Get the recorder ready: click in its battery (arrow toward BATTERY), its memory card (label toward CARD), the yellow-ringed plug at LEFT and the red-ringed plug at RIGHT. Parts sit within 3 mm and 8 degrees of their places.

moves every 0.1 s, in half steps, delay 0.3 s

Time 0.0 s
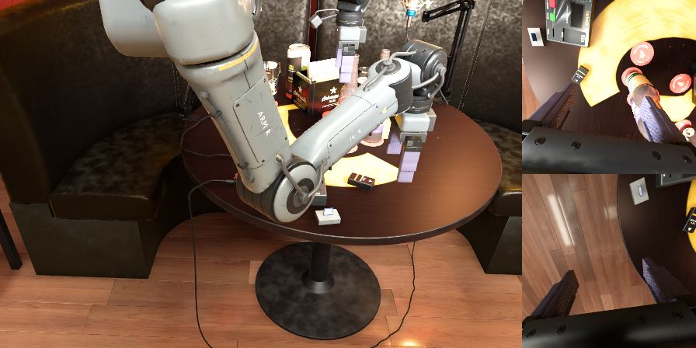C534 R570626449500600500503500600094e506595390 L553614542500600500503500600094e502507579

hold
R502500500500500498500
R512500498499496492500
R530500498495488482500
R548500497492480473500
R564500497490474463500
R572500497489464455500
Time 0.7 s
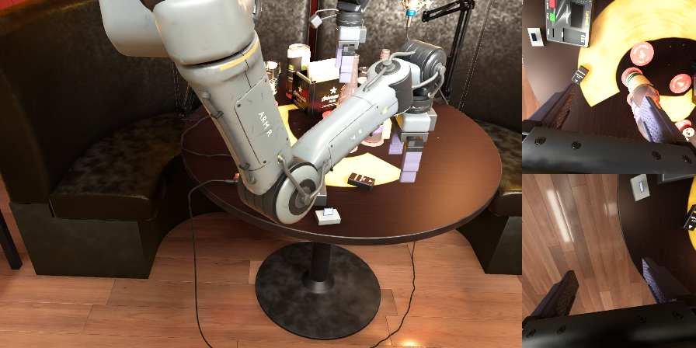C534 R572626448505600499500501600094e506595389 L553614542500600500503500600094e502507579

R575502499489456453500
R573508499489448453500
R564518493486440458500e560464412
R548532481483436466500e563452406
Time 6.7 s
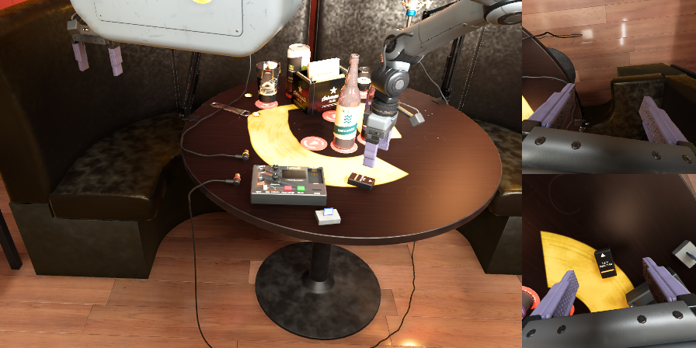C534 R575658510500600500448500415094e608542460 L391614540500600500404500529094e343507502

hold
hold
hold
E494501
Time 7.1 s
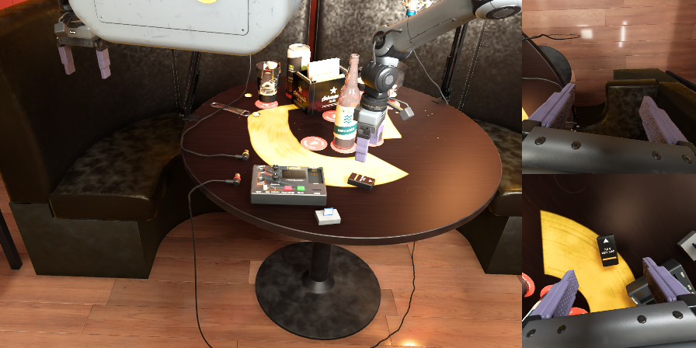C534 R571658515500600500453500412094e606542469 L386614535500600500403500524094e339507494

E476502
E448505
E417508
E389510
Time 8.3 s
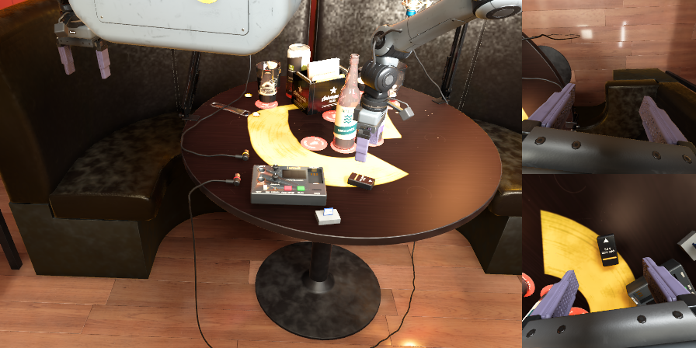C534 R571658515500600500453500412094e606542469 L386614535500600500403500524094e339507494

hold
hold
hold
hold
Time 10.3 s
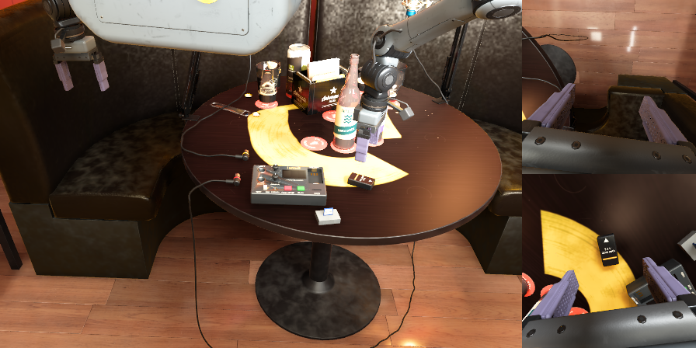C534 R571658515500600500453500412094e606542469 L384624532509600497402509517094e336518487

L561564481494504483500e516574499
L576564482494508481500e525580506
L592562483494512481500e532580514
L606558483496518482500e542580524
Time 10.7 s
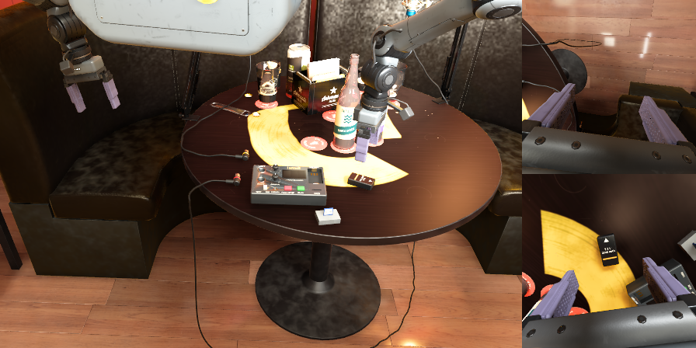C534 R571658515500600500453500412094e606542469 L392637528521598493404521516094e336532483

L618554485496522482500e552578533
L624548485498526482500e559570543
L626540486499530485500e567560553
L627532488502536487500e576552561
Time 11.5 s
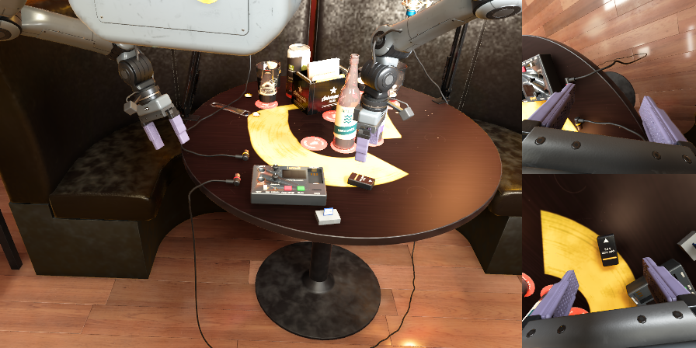C534 R571658515500600500453500412094e606542469 L442659522539589476424545546094e359565498

L578508507515546501500e588494567
L566506513518544504500e587484563
L554504522519542506500e585476557
L544502529520540508500e581468552
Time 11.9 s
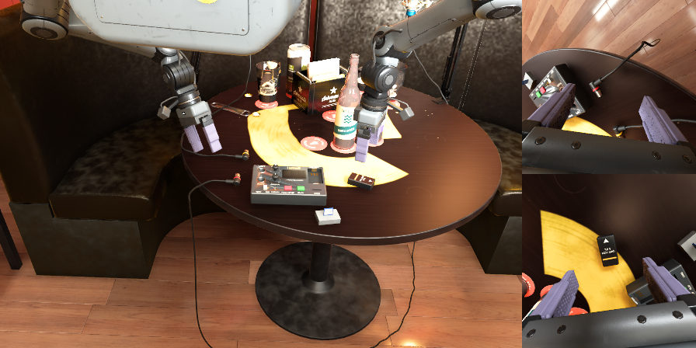C534 R571658515500600500453500412094e606542469 L465663521532590472445542572094e378569513

L531498536520538510500e575464546
L522496541520536510500e569462540
L516494547520532510500e564462533
L512492549520528510500e556462527
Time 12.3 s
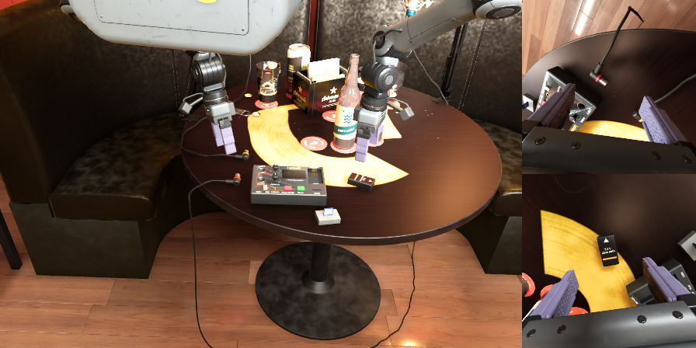C534 R571658515500600500453500412094e606542469 L476664527519596478470527592094e397564526

L509490545518524511500e550464521
L504490543516520509500e544470517
L502490537513516508500e534474514
L502492529511512507500e527480510
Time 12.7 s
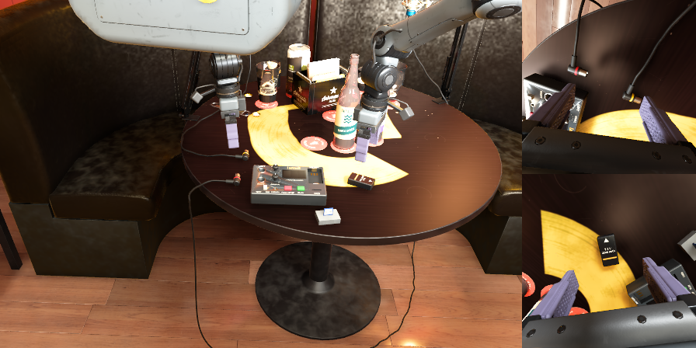C534 R571658515500600500453500412094e606542469 L480662537507599490492511599094e411555534

L501494521508510506500e519486506
L500496513e510492503
hold
L500500500
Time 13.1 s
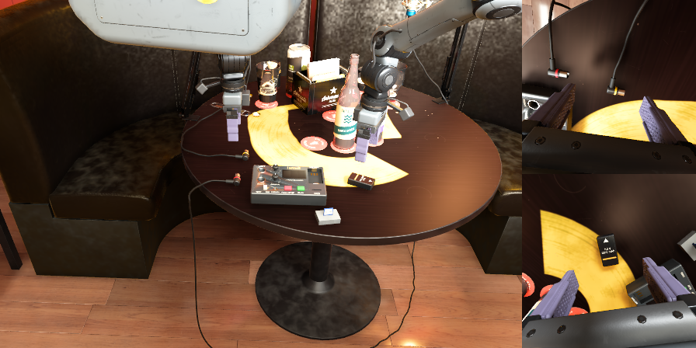C534 R571658515500600500453500412094e606543469 L480660544501600499503501600094e419549537

hold
hold
R500510500500500500460
R500524500
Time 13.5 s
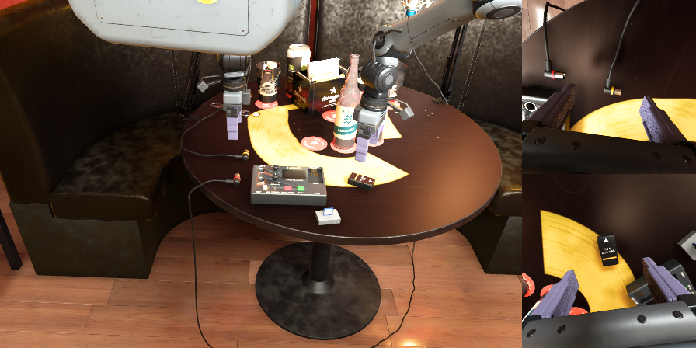C534 R571658515500600500453500412094e606542469 L480660546500600500505500600094e420548537

R500542500
R502556499
R501562502
R501564502
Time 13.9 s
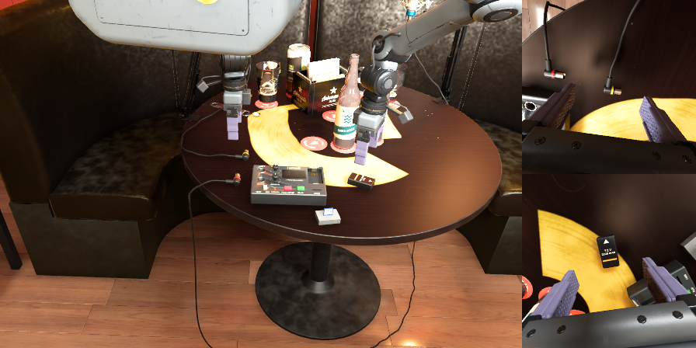C534 R571662515500600500453500412086e605544469 L480660546500600500505500600094e420548537

R500558500
R500548500
R503532501
R500518500
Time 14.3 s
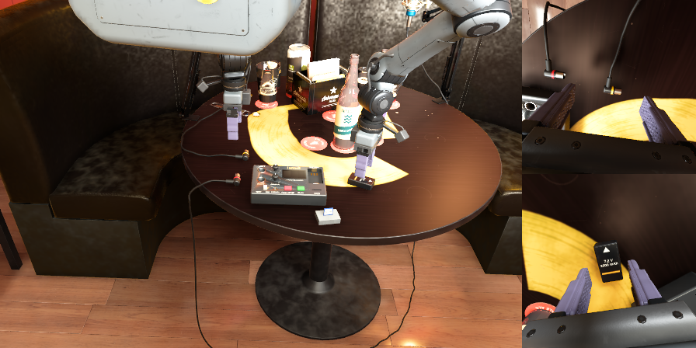C534 R571676516500600500453500412054e600552472 L480660546500600500505500600094e420548537

R502508499
hold
hold
R498500501500500500460
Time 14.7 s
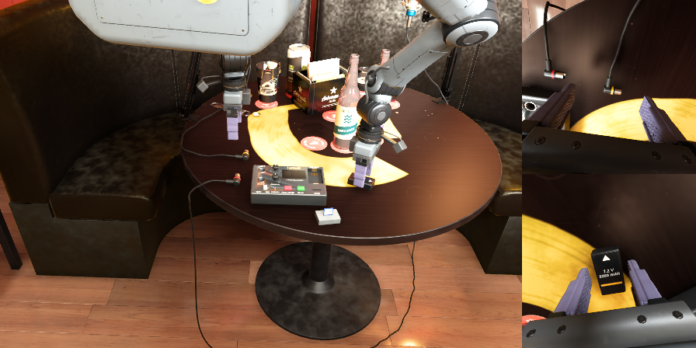C534 R571682515500600500453500412054e596556473 L480660546500600500505500600094e420548537

R500500500500502500460e498496507
R500500500500500500460
R501498502500500500460
R500500500500500500462
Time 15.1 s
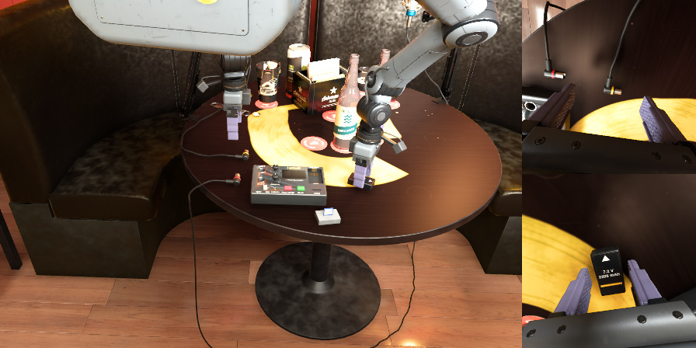C534 R571682515500600500452500412054e596557473 L480660546500600500505500600094e420548537

hold
hold
hold
hold
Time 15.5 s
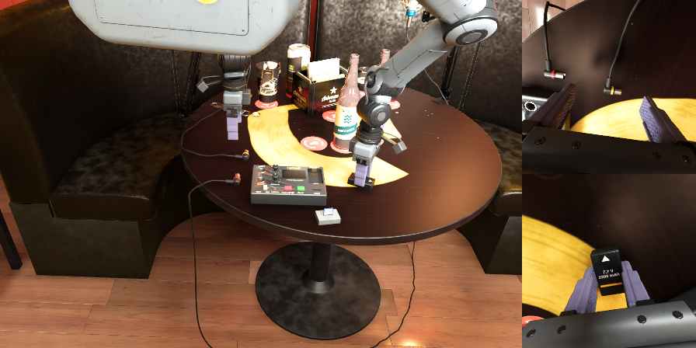C534 R571682516500600500452500412037e596556473 L480660546500600500505500600094e420548537

hold
R500488500
R500476500
R499458503500498500500
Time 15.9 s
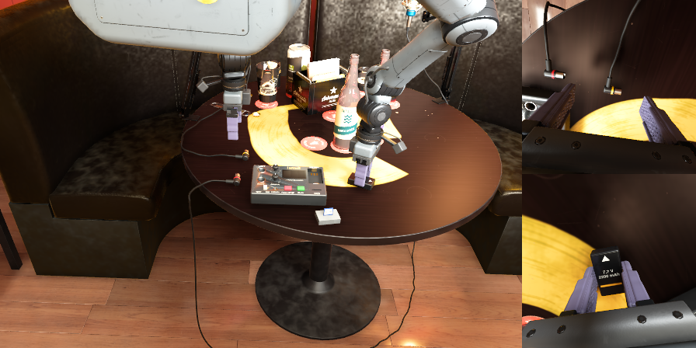C534 R571682515500600500452500412037e596556473 L480660546500600500505500600094e420548537

R496446499500492500500
R485450499500474500500
R475464496500456500500
R463478496503436501500
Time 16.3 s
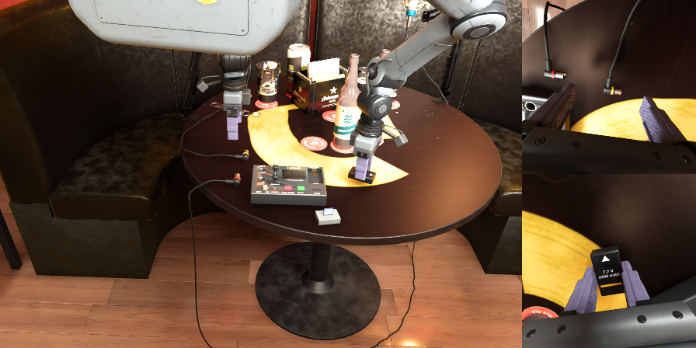C534 R571675516500600500454500411037e598553472 L480660546500600500505500600094e420548537

R454490495503422503500e493484522
R449498494503416503500e486486528
R447500495503416503500e483490529
R449500492503416503500e483490529
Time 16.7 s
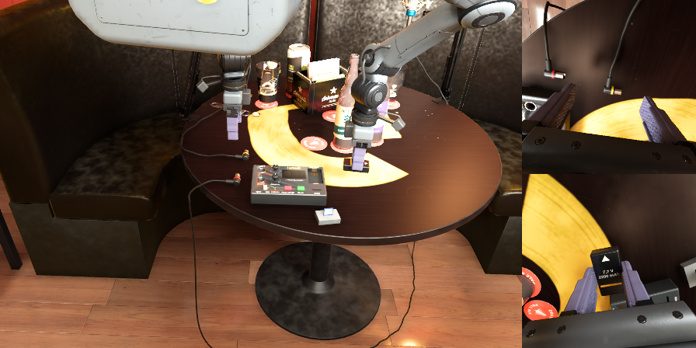C534 R565668515499600501492501400037e601547473 L480660546500600500505500600094e420548537

R449498492503414503500
R449498494501414504500
R451498492499414504500e477502525
R451500493501416504500e476504523
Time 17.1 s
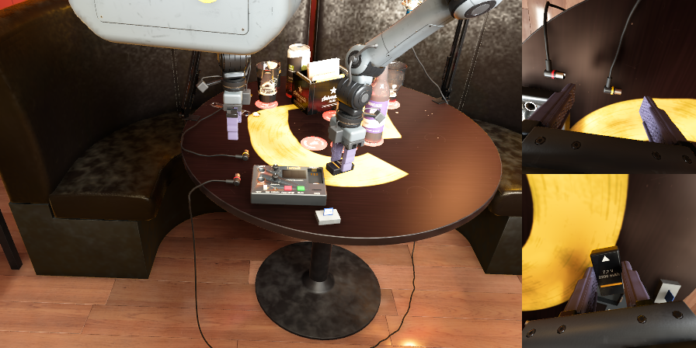C534 R553668513496600502554504416037e597545479 L480660545500600500505500600094e420548537

R455502492501422504500e476508521
R462506494499436503500e479514513
R473510495499454503500
R486510496501474502500
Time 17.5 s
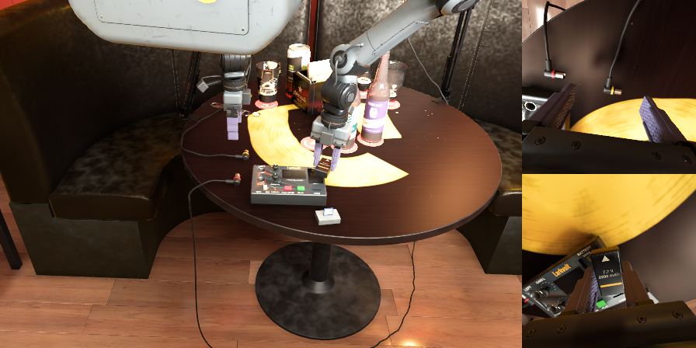C534 R542668512493600499594507466037e592544485 L480660546500600500505500600094e420548537

R496508499500490500500
hold
hold
hold
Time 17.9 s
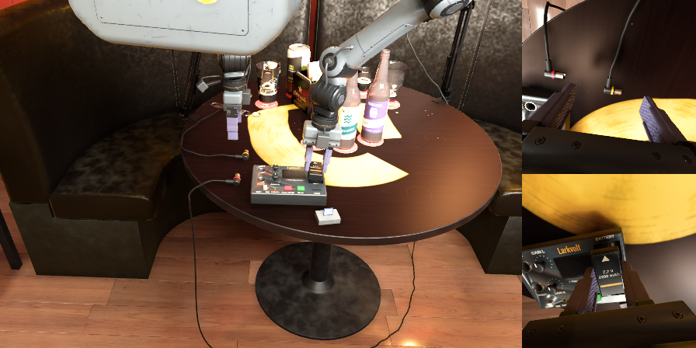C534 R537670511492600496600508496037e588547488 L480660546500600500505500600094e420548537

hold
hold
R501498502500498500500
R501498502500496500500
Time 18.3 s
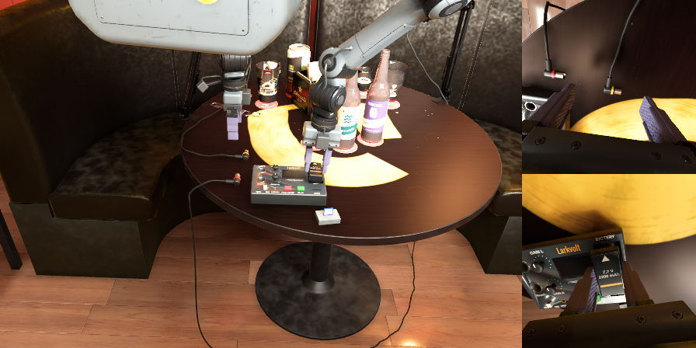C534 R537671511492600496600508496037e588547489 L480660546500600500505500600094e420548537

R501502504
R504506505
R506508504
R504508505502500499500
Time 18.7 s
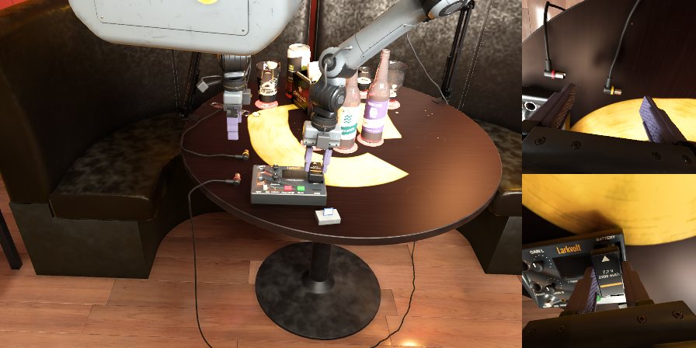C534 R537671511492600496600508498037e587547489 L480660546500600500505500600094e420548537

R501510502506500492500
R497512497507500485500 L500500500
hold
R496510495499500498500
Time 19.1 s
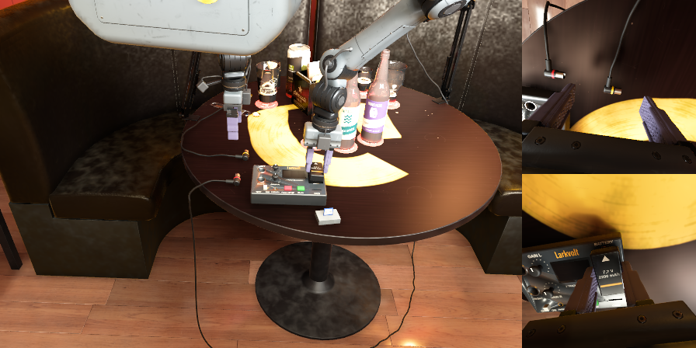C534 R538672512494600498600506498037e587547489 L481660546500600500505500600094e420548537

R499508496
hold
hold
R499502496
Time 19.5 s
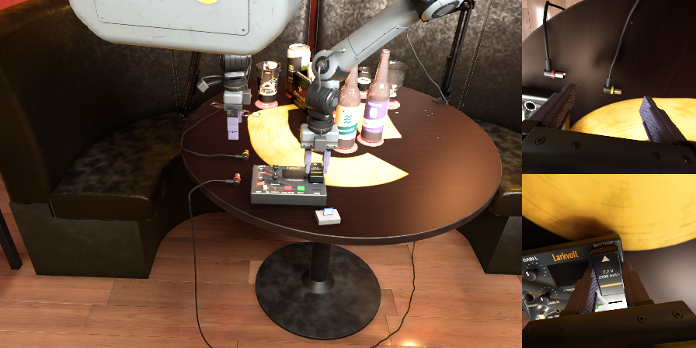C534 R538672512500600500600500498037e584548490 L481660546500600500505500600094e420548537

R498494494501500502500
R496490495497500510500
R497488497493500515500
R497492499494500513500
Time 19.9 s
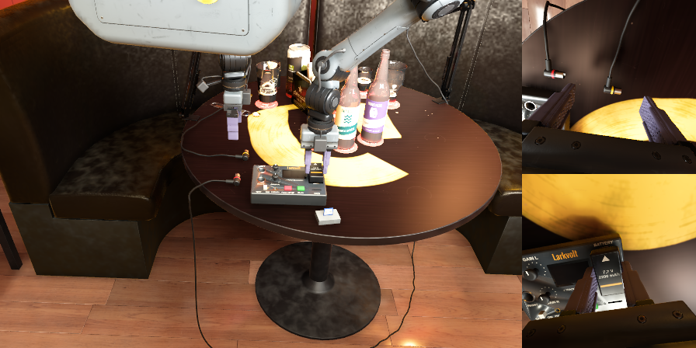C534 R538672512500600500600500498037e585548490 L480660546500600500505500600094e420548537

R497496499
hold
hold
hold
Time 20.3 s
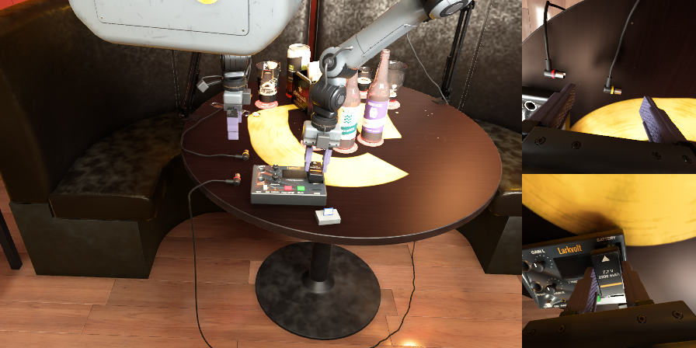C534 R537670511492600497600508498037e588547488 L480660546500600500505500600094e420548537

hold
R503504501
R506508504497500499500
R506510504
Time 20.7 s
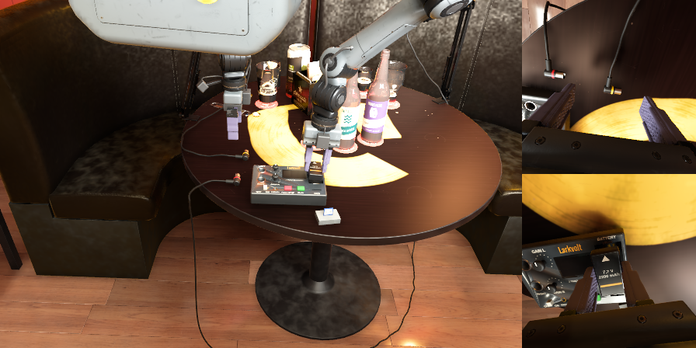C534 R537670511492600497600508498037e588547488 L480660546500600500505500600094e420548537

R504510505501500497500
R501510502506500492500
R498508501509500484500
hold
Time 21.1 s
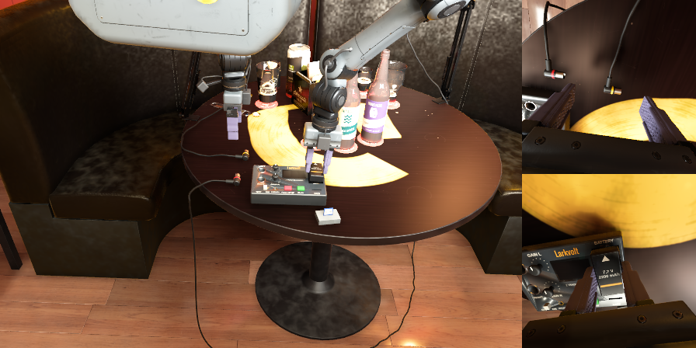C534 R538672512492600495600507498037e587548489 L480660546500600500505500600094e420548537

hold
R501500502502500499500
hold
hold
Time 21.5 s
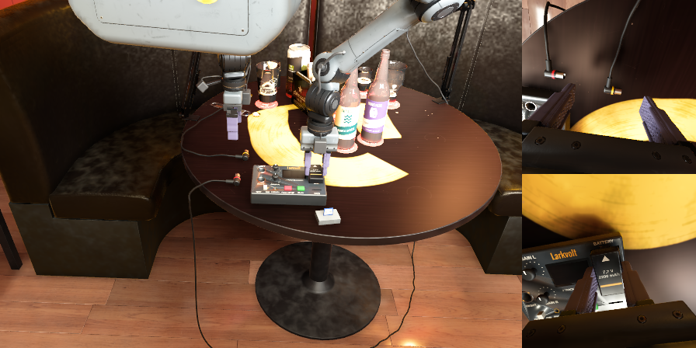C534 R537673511500600500600500498037e585549490 L480660545500600500505500600094e420548537

R501504502
R501508502
R500510500
R500512500
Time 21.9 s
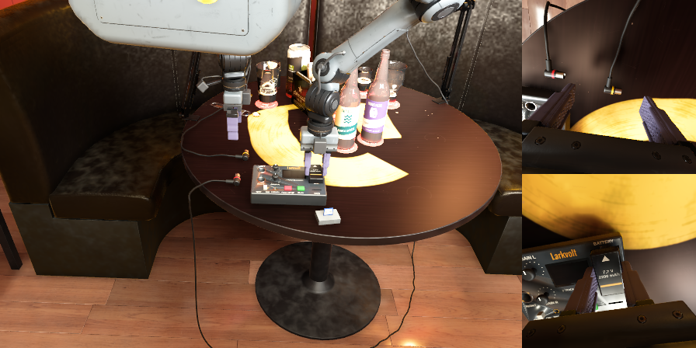C534 R537674511500600500600500498037e585549490 L480660545500600500505500600094e420548537

R500514500
R500516500
R499516498e497518491
R501518497e499524485
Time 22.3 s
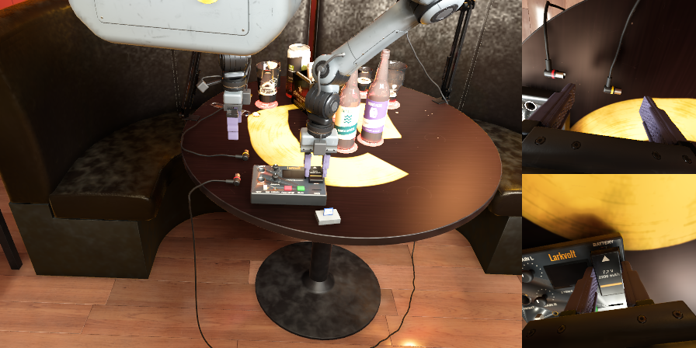C534 R537675511500600500600500498037e584550490 L480660546500600500505500600094e420548537

R501518497500500500500e497520491
hold
hold
R500510500
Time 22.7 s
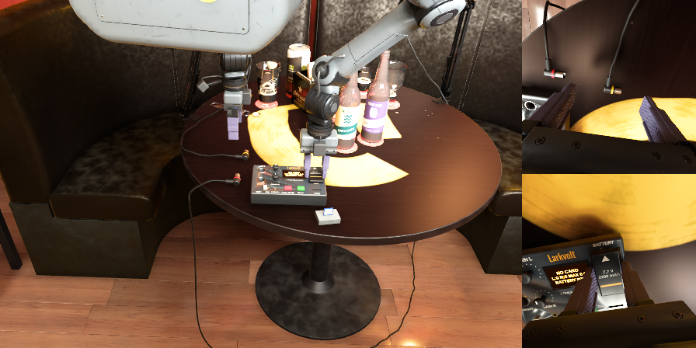C534 R537675511500600500600500498037e584552488 L481660546500600500505500600094e421548537

R500502500500500500513
R501500502
hold
hold
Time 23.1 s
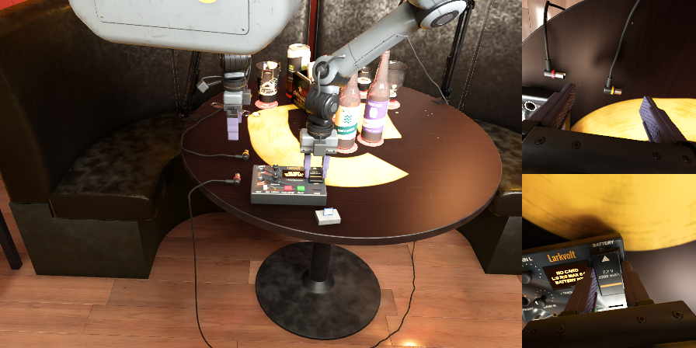C534 R537675511500600500600500498037e585552488 L480660545500600500505500600094e421548537

hold
hold
hold
hold
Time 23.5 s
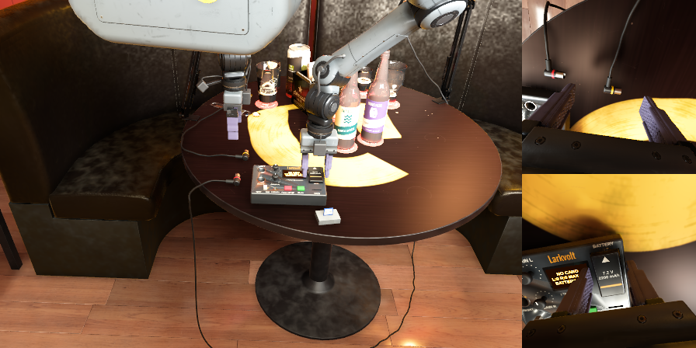C534 R538675512500600501600500498050e585552488 L480660546500600500505500600094e420548537

R501492497500498500500
R501484496500494500500
R502478487498480501500
R504474473498462501480
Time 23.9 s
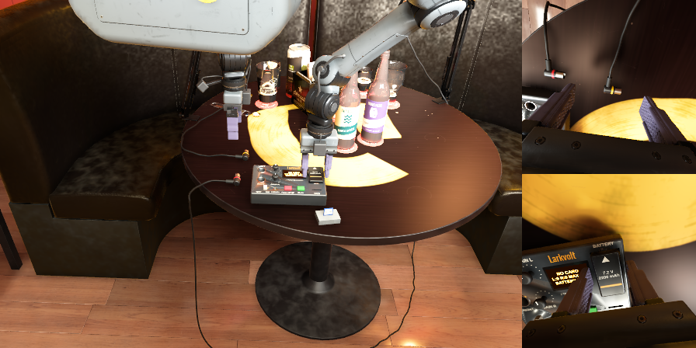C534 R538675512500600500600500498050e585552488 L480660546500600500505500600094e420548537

R508478457500438500500e524482490
R510486444500420500500e531496473
R510490435500410500500e531502468
R510492435500406500500e533506461
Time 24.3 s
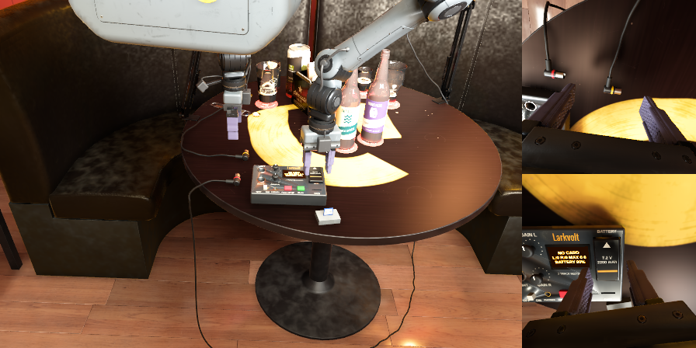C534 R538670507500600500598500520050e587548488 L480660546500600500505500600094e420548537

R510494435500404500500e532508457
R510494435500404500500e531506455
R511496439500408500500e527504461
R510500442498414501500e524504464
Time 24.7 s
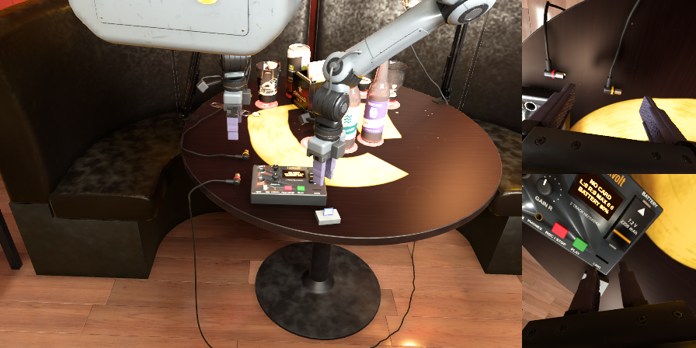C534 R541668493500600500562500578030e595548481 L480660546500600500505500600094e420548537

R508506455498434501500e514502478
R505514471500456500500
R502516487500476500500
R500514494
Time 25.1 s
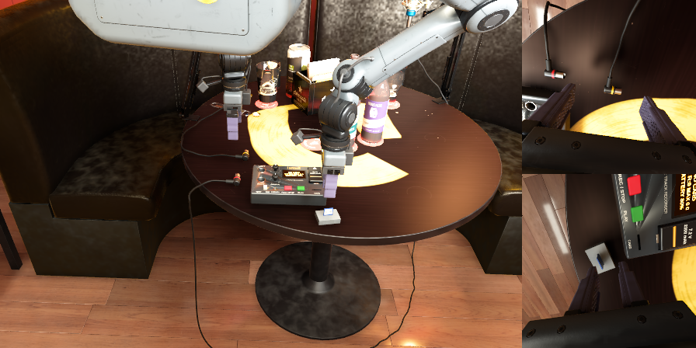C534 R543667480500600500500500600030e601549472 L480660545500600500505500600094e420548537

R501508497500498500500
hold
R501500502
hold
